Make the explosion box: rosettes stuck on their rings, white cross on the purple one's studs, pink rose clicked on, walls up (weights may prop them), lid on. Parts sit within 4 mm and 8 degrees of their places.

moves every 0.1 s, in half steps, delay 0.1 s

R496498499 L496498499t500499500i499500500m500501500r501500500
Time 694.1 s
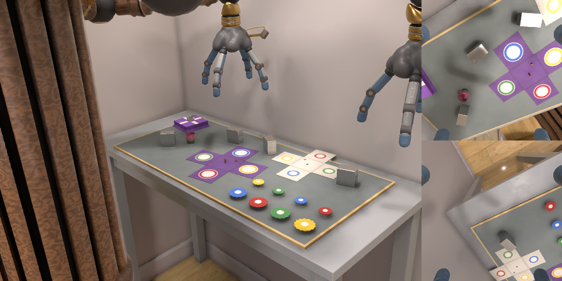C522 R606586475500600500415500553195t500390679i609500679m500609679r391500679e579473383 L513588591500600500585500447195t500610679i610500679m500390679r390500679e409522603

L498502500500504500500t500494500i494500500m500506500r506500500
L498506500500510500500t500488500i488500500m500512500r512500500
L496512497500518500500t500489500i488500500m500512500r512500500
L496516497500524500500t500491500i489500500m500511500r511500500
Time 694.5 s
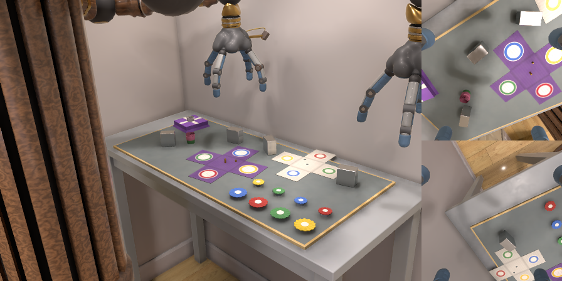C522 R606586475500600500415500553195t500390679i609500679m500609679r391500679e579473383 L513589591500600500582500443181t500600679i600500679m500400679r400500679e409522603

L496518499500530498500t500495500i489500500m500511500r511500500
L498520500500532498500t500495500i489500500m500511500r511500500
L498522500500530500500t500494500i489500500m500511500r511500500
L496522499500530500500t500493500i489500500m500511500r511500500
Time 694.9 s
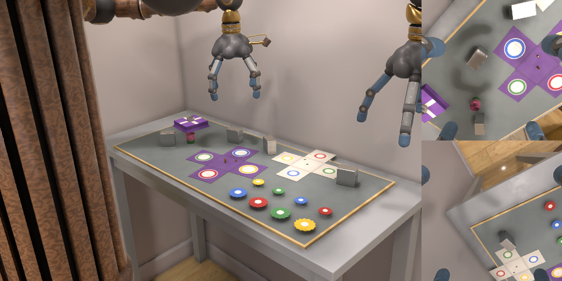C522 R606586475500600500415500553195t500390679i609500679m500609679r391500679e579473383 L513594591500600500567500425159t500592679i587500679m500413679r413500679e409523603

L496520499500530500500t500492500i489500500m500511500r511500500
L498520500500530500500t500492500i488500500m500512500r511500500
L498520498500530500500t500491500i488500500m500512500r512500500
L496520497500530498500t500491500i495500500m500505500r505500500
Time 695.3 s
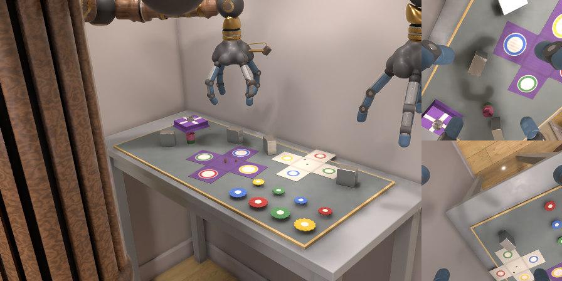C522 R606586475500600500415500553195t500390679i609500679m500609679r391500679e579473383 L513599591499600500547500412136t500582679i573500679m500427679r426500679e409524603

L496516499500524498500t500491500i495500500m500505500r505500500
L496510499500516500500t500491500m500503500r503500500
L498504500500510500500t500500499i499500500m500501500r501500500
Lt500491499i485500498m500515498r516500498
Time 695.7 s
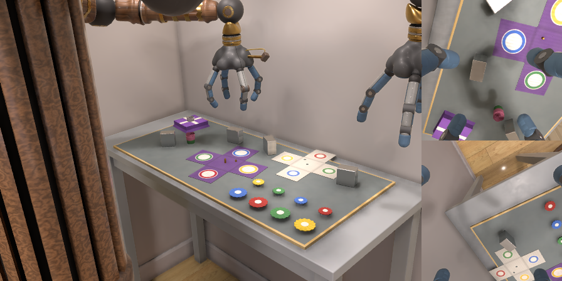C522 R606586475500600500415500553195t500390679i609500679m500609679r391500679e579473383 L513602591500600500533500405120t500572679i568500679m500432679r432500679e409524603

Lt500497500i499500500m500501500r502500500
Lt500495500r499500500
hold
Lt500499500
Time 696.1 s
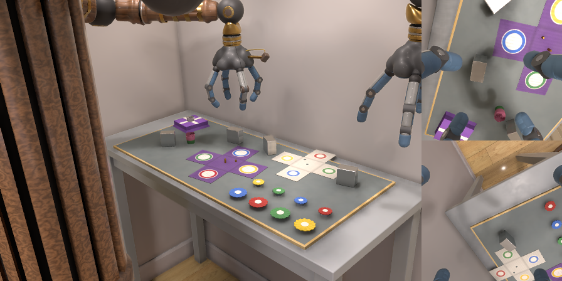C522 R606586475500600500415500553195t500390679i609500679m500609679r391500679e579473383 L513602591500600500531500405111t500567679i564500679m500436679r436500679e409524603

hold
L494498497
hold
hold
hold
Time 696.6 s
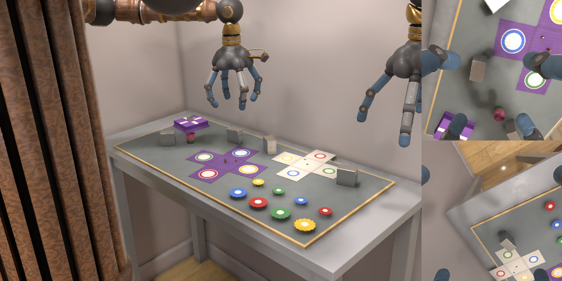C522 R606586475500600500415500553195t500390679i609500679m500609679r391500679e579473383 L513602590500600500531500405112t500566679i566500679m500434679r435500679e409524603

B499499495
B498498481
B496497464
B494495450
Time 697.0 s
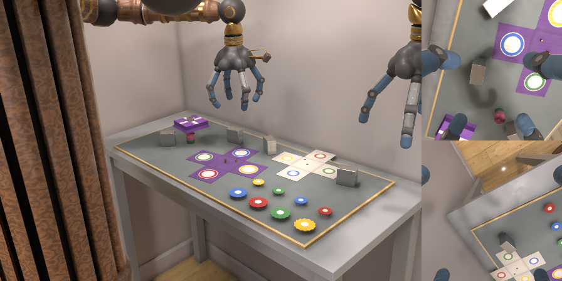C522 R607586471500600499416500555195t500390679i609500679m500609679r391500679e578473379 L516602588500600500529500404112t500566679i566500679m500434679r435500679e413524602

R499498494 B492494442
B491494438
B492494440
B494495448
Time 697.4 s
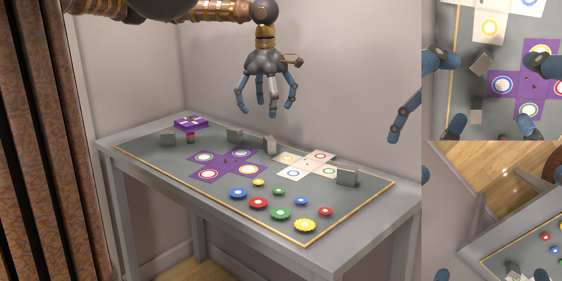C522 R608586433499600500427500569195t500390679i609500679m500609679r391500679e563473348 L539602565500600500512500401112t500566679i566500679m500434679r435500679e440524598

B495496461
B497498478
hold
hold
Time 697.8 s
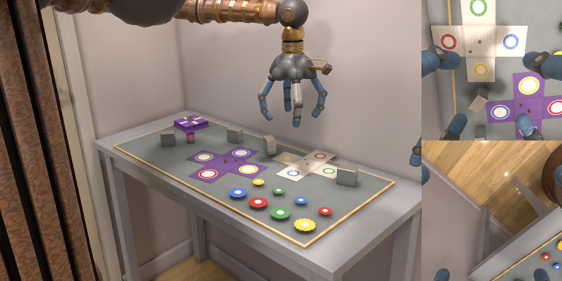C522 R605586408500600501436499577195t500390679i609500679m500609679r391500679e551473329 L553602547500600500500500400112t500566679i566500679m500434679r435500679e458524591

hold
hold
hold
hold
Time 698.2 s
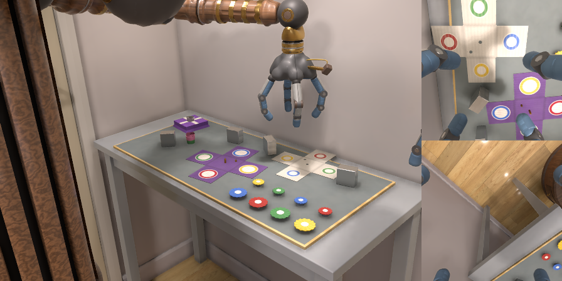C522 R605586409500600500436500577195t500390679i609500679m500609679r391500679e551473329 L553602547500600500500500400112t500566679i566500679m500434679r435500679e458524591

hold
hold
L504520501
L512544498
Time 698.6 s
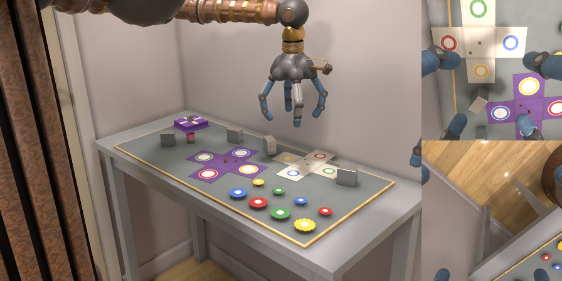C522 R605586408499600500436500577195t500390679i609500679m500609679r391500679e551473329 L553602547500600500500500400112t500566679i566500679m500434679r435500679e458524591

L523568497
L529586498
L531594496
L531592498
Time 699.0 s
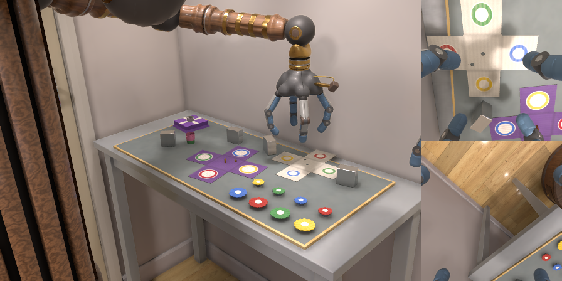C522 R605586408500600500436500577195t500390679i609500679m500609679r391500679e551473329 L558617546499600500500500400112t500566679i566500679m500434679r435500679e462531586

L523572497
L512546498
L504520501
hold
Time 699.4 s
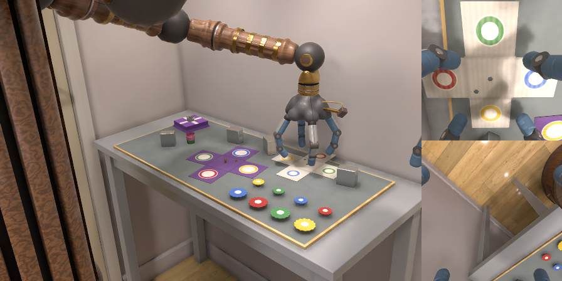C522 R605586408499600500436500577195t500390679i609500679m500609679r391500679e551473329 L563633546499600500500500400112t500566679i566500679m500434679r435500679e468538579

hold
L498498500
hold
hold
hold
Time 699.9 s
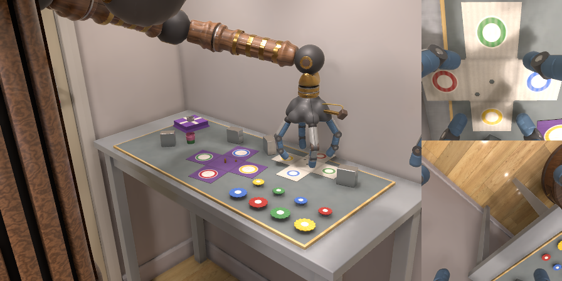C522 R605586408499600500436500577195t500390679i609500679m500609679r391500679e551473329 L564634546500600500500500400112t500566679i566500679m500434679r435500679e467538579

L498498498
hold
L498498500
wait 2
L498514502e501516490
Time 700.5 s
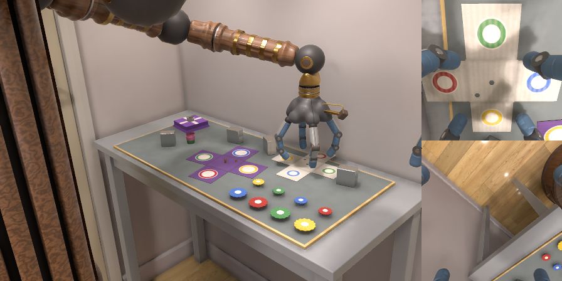C522 R605586408499600500436500577195t500390679i609500679m500609679r391500679e551473329 L564634546500600500500500400112t500566679i566500679m500434679r435500679e468538579

L498530502
L496530499
L496518501
L496510499
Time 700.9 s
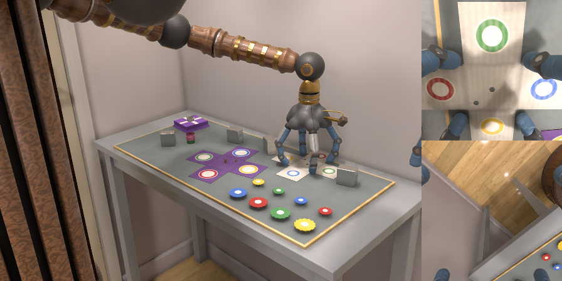C522 R605586408499600500436500577195t500390679i609500679m500609679r391500679e551473329 L564639546500600500500500400112t500566679i566500679m500434679r435500679e468541577

hold
hold
Lr499500500
Lt500497500i497500500m500503500r502500500
Lt500492500i492500500m500508500r508500500
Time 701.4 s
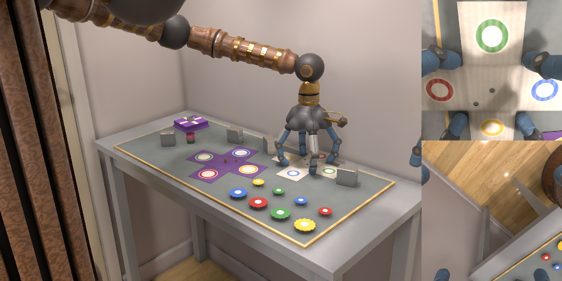C522 R605586408500600500436500577195t500390679i609500679m500609679r391500679e551473329 L564639546500600500500500400112t500566679i566500679m500434679r435500678e468542577

Lt500488500i488500500m500512500r512500500
Lt500489500m500512500
L496504499t500495500i489500500m500505500r510500500
Lt500500501i495500500m500501500r505500500
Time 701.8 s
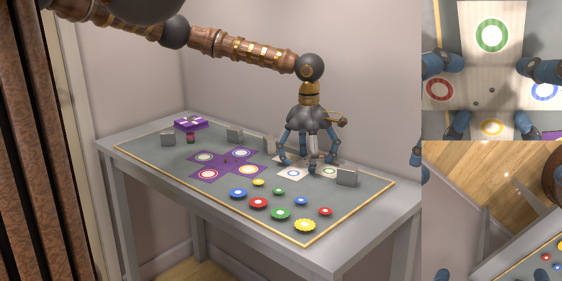C522 R605586408500600500436500577195t500390679i609500679m500609679r391500679e551473329 L564639546500600500500500400093t500555679i559500679m500442679r442500679e468542577

Lt500499500i498500500m500502500r502500500
Lt500495499i493500499m500507499r506500499
Lt500493498i489500498m500511498r510500498
hold
Lt500493498
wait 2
L494494497
L491484495
L482486485
L473494478500502500500
